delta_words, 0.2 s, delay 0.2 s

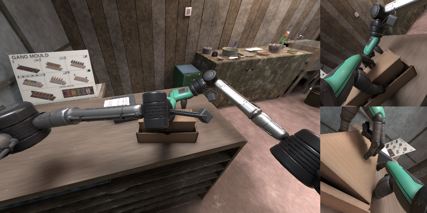R 51 377 422, -25 97 0, -97 -25 1, 96, tips 15 -12 123, 23 104 124, 6 106 125, -10 40 66, -21 39 60. L 30 321 318, 4 98 22, -18 22 -96, 63, tips 16 -7 125, 24 -85 125, 6 -85 125, -10 -40 66, -22 -39 59. Base. Head 6 32. Camera 423, -1 63 78, 100 1 0

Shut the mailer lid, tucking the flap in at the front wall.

R up 1 near 1 ccw 1t500500501i504502500m500500500r500500500l500500500 L down 14 near 10 tipnear 10 tipleft 2 close 14t500492500i499505500m500506500r500500497l501500497 B500500500 E500500
